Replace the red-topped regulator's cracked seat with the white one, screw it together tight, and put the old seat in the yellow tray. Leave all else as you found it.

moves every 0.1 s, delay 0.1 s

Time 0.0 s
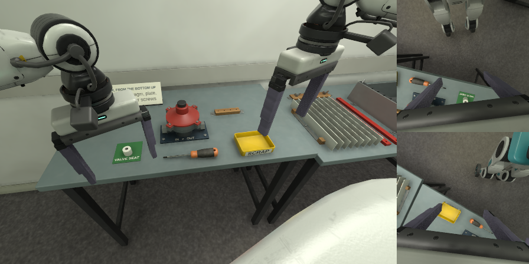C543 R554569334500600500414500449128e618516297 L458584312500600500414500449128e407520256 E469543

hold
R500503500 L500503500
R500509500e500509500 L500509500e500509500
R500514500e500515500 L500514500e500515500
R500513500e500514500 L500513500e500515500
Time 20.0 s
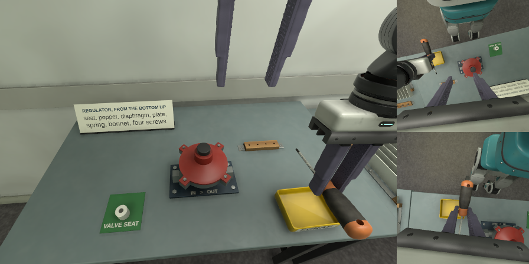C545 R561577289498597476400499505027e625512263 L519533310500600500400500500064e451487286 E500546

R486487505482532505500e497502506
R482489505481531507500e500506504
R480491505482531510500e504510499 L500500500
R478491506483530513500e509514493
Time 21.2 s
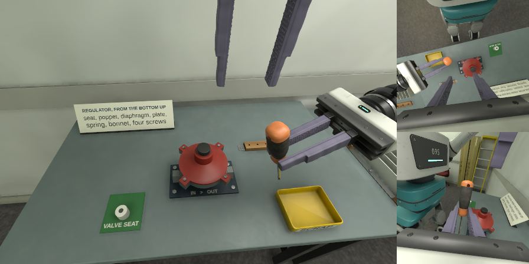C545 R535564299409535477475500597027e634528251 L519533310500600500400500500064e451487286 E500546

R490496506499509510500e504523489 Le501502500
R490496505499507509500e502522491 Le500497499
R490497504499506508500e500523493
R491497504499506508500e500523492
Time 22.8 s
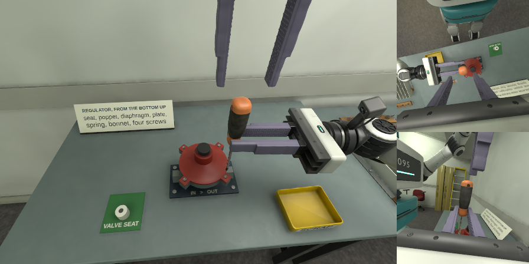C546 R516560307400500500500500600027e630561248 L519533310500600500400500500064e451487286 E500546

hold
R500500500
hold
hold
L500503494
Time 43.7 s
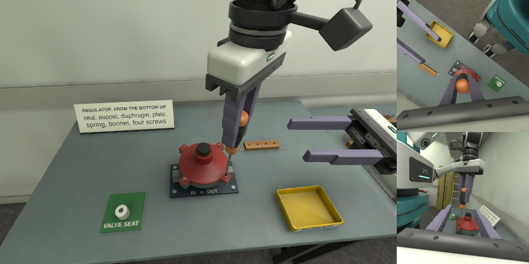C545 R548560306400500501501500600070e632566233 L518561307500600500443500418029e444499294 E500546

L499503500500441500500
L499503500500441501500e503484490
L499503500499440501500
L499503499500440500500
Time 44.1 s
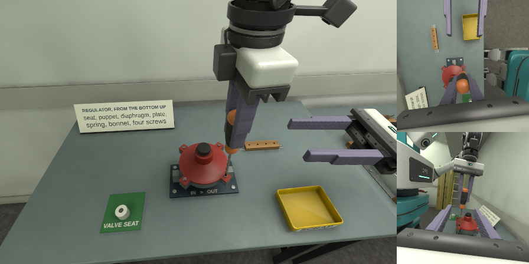C545 R548560306400500501501500600070e632566233 L518561307500600500527500404029e444493291 E500546

L499503499500441501500
L500503499500441501500e507483487
L500502499500441501500
L500503499500441500500
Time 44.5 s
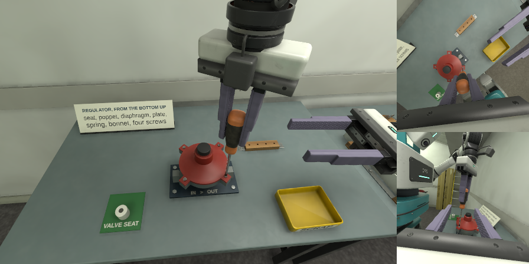C545 R548560306400500501501500600070e632566233 L518561307500600500592500460029e446486286 E500546

L500503499500441500500e509484483
L500503499499441500500
L501503499499441501500
L501502499500441501500
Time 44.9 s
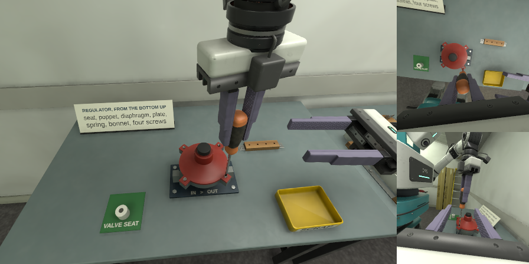C545 R548560306400500500500500600070e632566233 L518561307501600500589499545029e449479279 E500546

L501502499500445500500
L500498499500465500500
L500494500500491500500
L500494500499522500500
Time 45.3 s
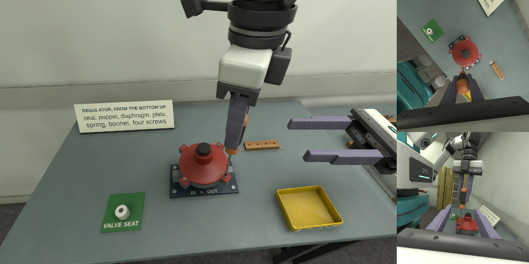C545 R548560306400500501501500600070e632566233 L518560306500600501536499593029e453474272 E500546

L500498500499546500500e491509514
L499500501500555500500
L500500500500557500500
L500500500500558500500
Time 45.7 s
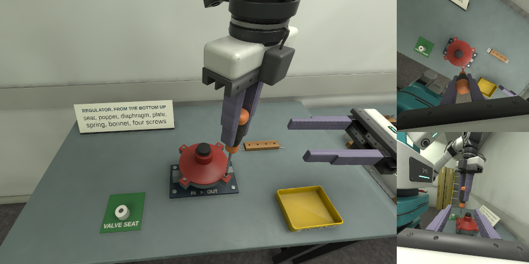C546 R548560306400500501501500600070e632566233 L518559306500600500586500550029e449479279 E500546

L499500501500558500500
L499500501500558499500
L500500500500558499500e494514512
L500500501500557500500
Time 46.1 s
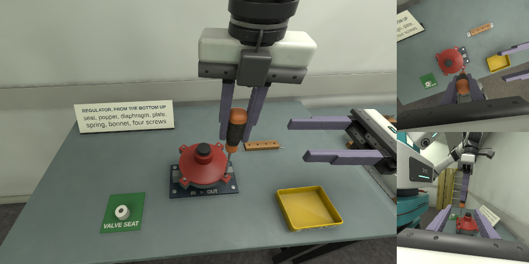C546 R548560306400500501501500600070e632566233 L517559306500600500597500475029e446485285 E500546

L500500501500557500500
L501500501500558500500
L501500500500558500500
L501500500500558500500e499512508
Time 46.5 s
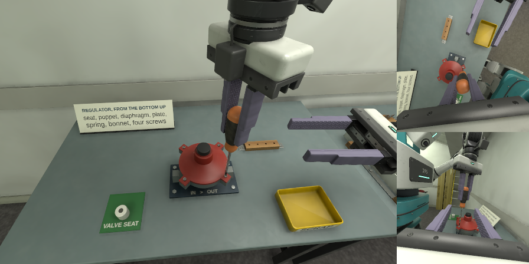C546 R548560306400500501501500600070e632566233 L518559307500600500543500410029e444491290 E500546

L500500500500558500500
L500499500500558500500
L501500500500558500500
L501500500500557500500
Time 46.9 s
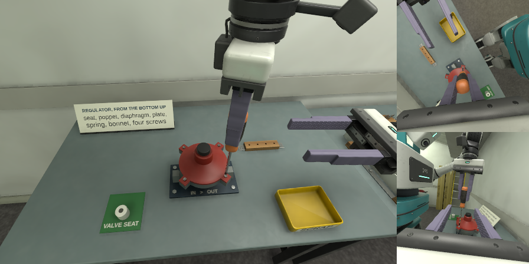C545 R548560306400500501501500600070e632566233 L518559307500600500448500415029e444499294 E500546

L500500499500557501500e502510505
L500500499500558501500
L501500499500558500500
L501501499500558500500
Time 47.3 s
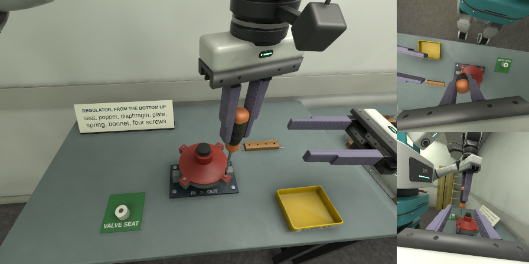C545 R548560306400500501501500600070e632566233 L518559307500600500403500475029e445503296 E500546

L500502500500554500500
L500505500500534500500
L500506500
L500504500
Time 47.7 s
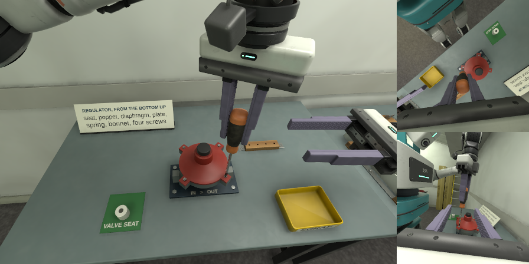C545 R548560306400500501501500600070e632566233 L518561307500600500411500546029e445508298 E500546

L500502500500500500500
hold
hold
L500503500500475500500e498492497
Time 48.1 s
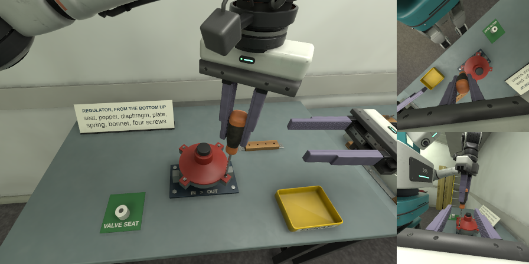C545 R548560306400500501501500600070e632566233 L518561307500600500412500548029e445509299 E500546

L500503500500450500500
L500503501500442500500
L499503501499441500500
L499503501500441500500
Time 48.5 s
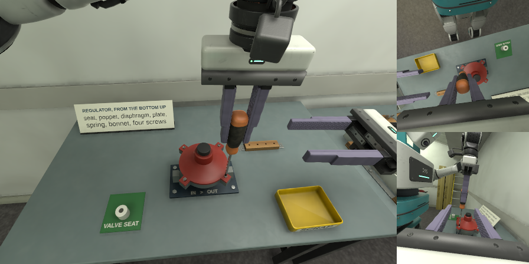C545 R548560306400500501501500600070e632566233 L518561307500600501400500492029e444505297 E500546

L499503500500441500500
L499503500500441500500e500486493
L499503500500441500500
L499503500500441500500
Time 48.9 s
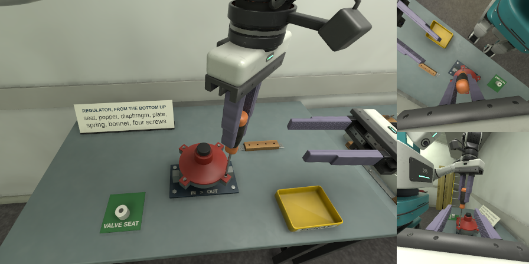C545 R548560306400500501501500600070e632566233 L518561307500600500443500418029e444500295 E500546

L499502500500441500500
L500503500499440500500e502484491
L500503499499440501500
L500503499500441501500
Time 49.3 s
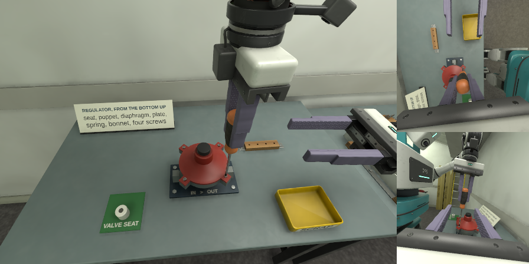C545 R548560306400500501501500600070e632566233 L518561307500600500527500404029e444493291 E500546

L500502499500441500500
L500503499500441500500
L500503499500441500500
L500503499500441500500e507483485
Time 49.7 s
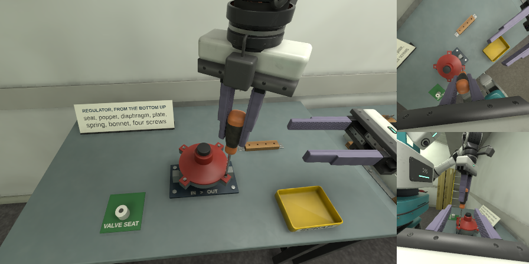C545 R548560306400500501501500600070e632566233 L518561307500600500592500460029e445487287 E500546

L500503499500441500500
L501503499500441500500
L501503499499441501500
L501503500499440500500
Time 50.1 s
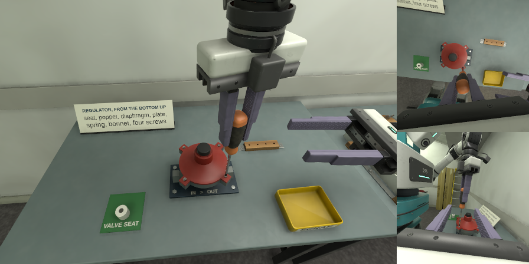C545 R548560306400500501501500600070e632566233 L518561306501600500589499545029e448480280 E500546

L501502500500444500500e513486481
L501498499500465500500
L500495499500491500500
L500494500500522500500
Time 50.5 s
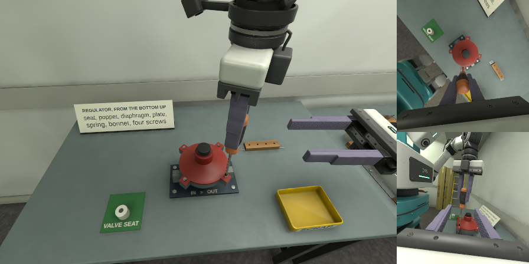C545 R548560306400500500500500600070e632566233 L518561306500600500536500593029e453475273 E500546

L499497501500546500500
L499500501500556500500
L499500500500557500500
L500500500500558500500e492513515
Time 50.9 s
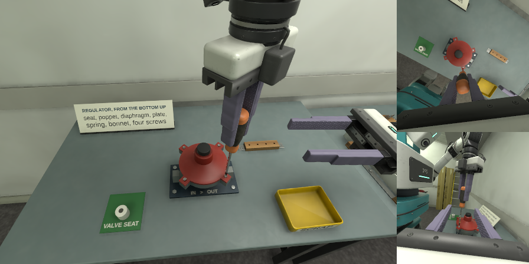C546 R548560306400500501501500600070e632566233 L518559306500600500581500559029e449479278 E500546

L500500500500558500500
L500500501500558500500
L499500501500557500500
L500500501500557500500
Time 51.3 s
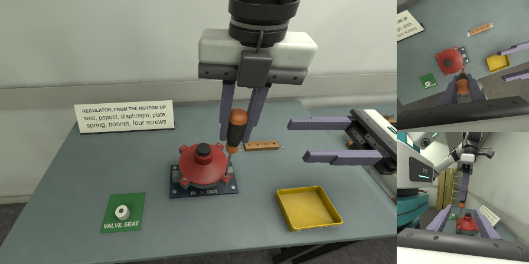C545 R548561306400500501501500600070e632566233 L518560306500600500597500475029e446485285 E500546

L500500500500558500500e498514510
L500500500500558500500
L500500501500558500500
L500500501500558500500
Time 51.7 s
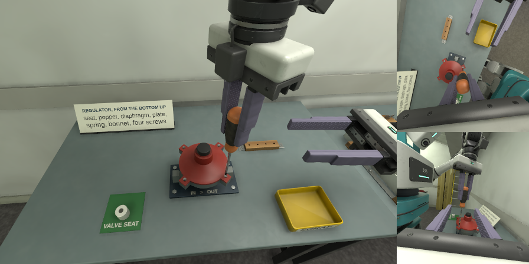C545 R548560306400500501501500600070e632566233 L517559307500600500543500410029e444492290 E500546

L501500500500558500500
L501500500500558500500e501511506
L501500500500558501500
L501500500500557501500
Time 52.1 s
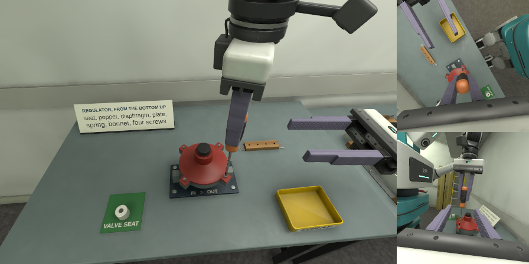C546 R548560306400500501501500600070e632566233 L518559307500600500457500410029e444498294 E500546

L500500499500557500500
L500500499500558500500
L500500500500558500500
L501501500500558501500e503510504
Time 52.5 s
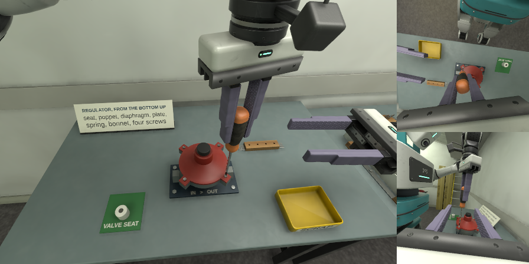C546 R548560306400500501501500600070e632566233 L518559307500600501403500475029e444504297 E500546

L501502499500554501500
L501504499500534500500
L500506500
L499504500
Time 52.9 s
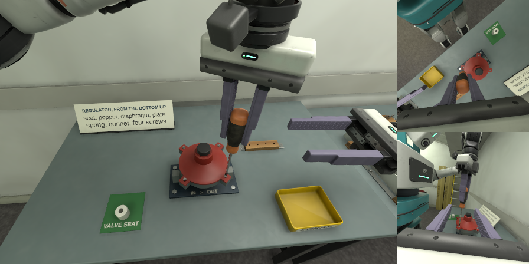C545 R548560306400500501501500600070e632566233 L518560307500600500411500546029e445509298 E500546

L500503500500500500500
hold
hold
L500503500500475500500
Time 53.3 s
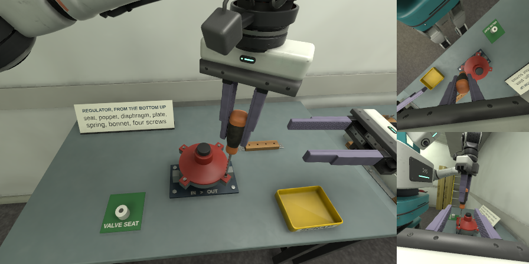C545 R548560306400500501501500600070e632566233 L518561307500600500412500547029e445509299 E500546

L499503501500451500500
L499503501500442500500e497488495
L499503501500441500500
L499503500500441500500
